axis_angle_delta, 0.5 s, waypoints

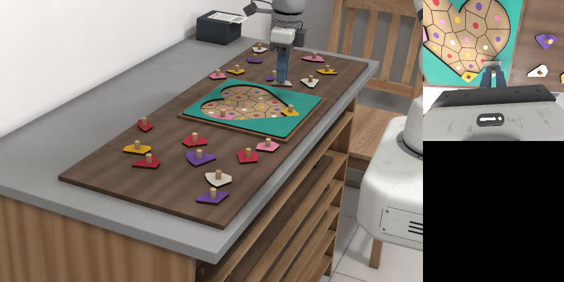R 445 -277 73, 0 -1 -100, 10 -100 1, 9. Camera 41 1165 617, 33 -84 -44, -92 -39 4

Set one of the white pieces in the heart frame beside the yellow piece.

position: -1.6 10.0 -0.9; rotation: 0.02 -0.01 1.00 17.2; gripper: 0.7
